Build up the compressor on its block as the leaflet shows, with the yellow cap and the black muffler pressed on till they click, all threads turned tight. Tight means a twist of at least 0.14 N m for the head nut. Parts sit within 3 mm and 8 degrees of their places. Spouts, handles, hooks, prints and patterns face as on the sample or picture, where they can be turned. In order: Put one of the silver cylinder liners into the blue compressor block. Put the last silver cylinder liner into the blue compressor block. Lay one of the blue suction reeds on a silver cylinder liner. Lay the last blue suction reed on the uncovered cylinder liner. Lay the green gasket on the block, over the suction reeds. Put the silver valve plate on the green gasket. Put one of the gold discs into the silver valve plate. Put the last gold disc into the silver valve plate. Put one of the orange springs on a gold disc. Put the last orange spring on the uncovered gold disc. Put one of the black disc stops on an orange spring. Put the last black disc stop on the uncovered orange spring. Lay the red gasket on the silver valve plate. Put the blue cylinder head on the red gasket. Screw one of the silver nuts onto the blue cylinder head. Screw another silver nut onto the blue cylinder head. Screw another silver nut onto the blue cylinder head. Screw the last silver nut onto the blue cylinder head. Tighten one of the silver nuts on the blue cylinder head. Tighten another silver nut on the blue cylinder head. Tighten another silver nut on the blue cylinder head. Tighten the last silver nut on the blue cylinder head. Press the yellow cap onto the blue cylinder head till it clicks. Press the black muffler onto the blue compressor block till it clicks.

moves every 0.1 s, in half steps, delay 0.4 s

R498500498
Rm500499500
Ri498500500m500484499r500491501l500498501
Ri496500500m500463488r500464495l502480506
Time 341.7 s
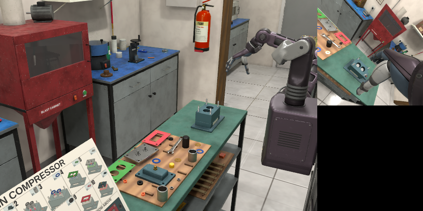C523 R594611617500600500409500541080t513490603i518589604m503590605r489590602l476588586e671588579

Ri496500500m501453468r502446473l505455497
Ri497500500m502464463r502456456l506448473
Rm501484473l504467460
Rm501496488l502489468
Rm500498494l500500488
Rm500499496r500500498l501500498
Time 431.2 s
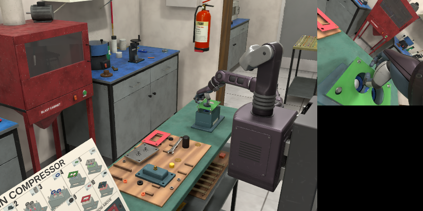C523 R557666642497600501412497547011t514522591i515554592m505537556r492535549l482534545e619620579

R500520498
R500516498
R500516498
R500514498
R500510496t500503498i501495498
R500504496t500501499i500498499
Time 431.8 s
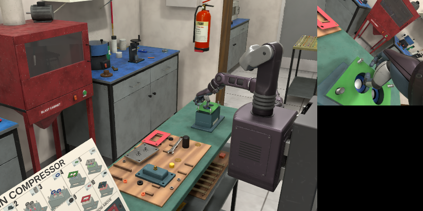C523 R556670642497600501412497548011t514522591i515554592m505537556r492535549l482534545e619621579

Rt500499500i500501500
Rt499496500i499503500
Rt499494501i499506500
Rt499496500i499507500m500500503r500500502l500499502
Rt500498499m500500505l500499503
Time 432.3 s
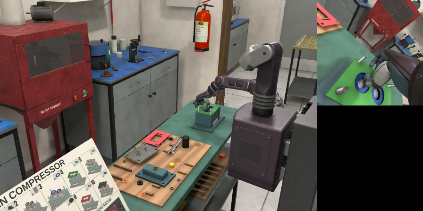C523 R556673642497600501412497548011t514522591i515554592m505537556r492535549l482534545e618621579

hold
Rt501501499i500500499m500500504r500500502l500500503
hold
hold
R500478498r500500502l501500501
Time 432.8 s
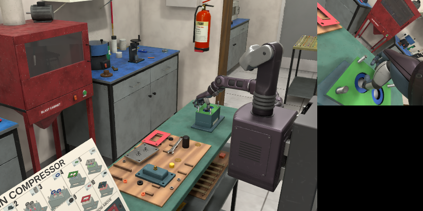C523 R556673642497600501412497548020t513517591i514562592m505537559r492535551l482533547e618621579

R500454498500502500500
R498436498500504498500
R498430496498504494500r500499501
R498440496498504494500
R500456498
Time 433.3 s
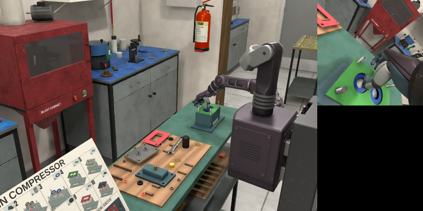C523 R556669642497600501412497548019t514518590i514561591m505537562r492535554l482533549e619620579

R500476498500502498500r500499501
hold
R500498496500500498500
hold
hold
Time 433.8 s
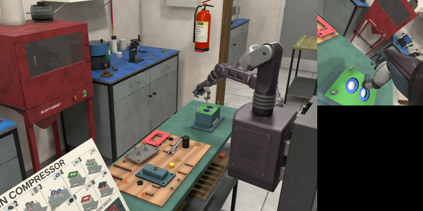C523 R556656642500600500414500551018t514518590i514561591m505537562r492534555l482533550e618617579

Rt500499501i500501502
Rt500495507i499507509
Rt500485513i498517513
Rt499477512i499522510
Rt500477506i501517504
Rt499486501i501511500
Rt499494499
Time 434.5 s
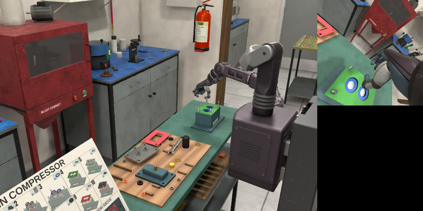C523 R556656642501600500414501551024t514515594i513566597m505537562r492534556l482533550e618617579

Rt499498499
hold
B500498501
B500493502
B500484505
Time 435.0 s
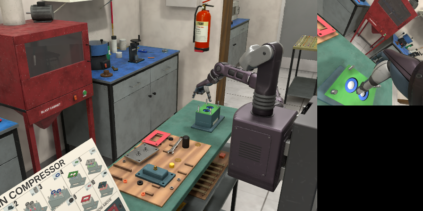C523 R556656642501600500414501551060t513490603i513589604m505537562r492534556l482533550e618617579

B500474508
B501465510
R500502502 B501458512
B501452514
B501447516
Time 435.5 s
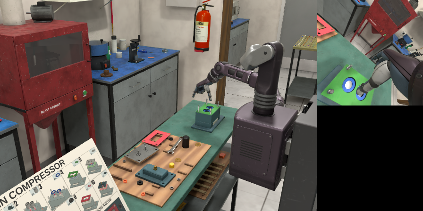C523 R557656646501600500413501550061t513490603i513589604m505537562r492534556l482533550e619617585

B502443518
B502442518
B502442518
B501444517
B501446516
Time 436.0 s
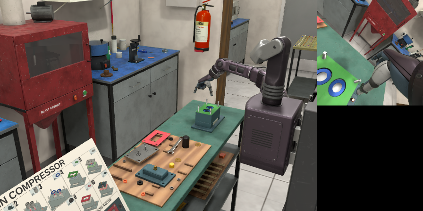C523 R562656666501600500411501545061t513490603i513589604m505537562r492534556l482533550e627617608

B501450515
B501456513
B501463511
B501471509
R500496494 B500480507
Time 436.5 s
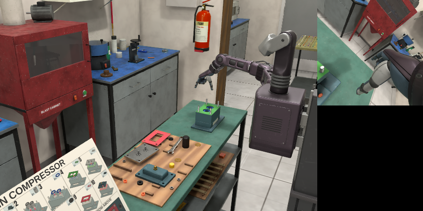C523 R565657689501600500408501539061t513490603i513589604m505537562r492534556l482533550e634617634

B500489504
hold
hold
hold
hold
